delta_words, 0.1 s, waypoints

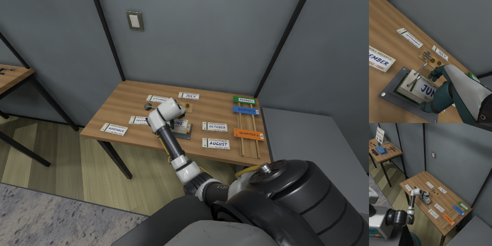R -44 594 508, 0 100 0, 19 0 98, 65, tips 15 6 125, 24 86 126, 6 86 125, -10 41 61, -22 40 54. Base. Head -34 49. Camera 662, 1 77 64, 100 -2 0

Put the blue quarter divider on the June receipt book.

R right 6 up 14 away 2 close 1t500501500i500500500m500500500r500500501l500501503 B500500500 E500500
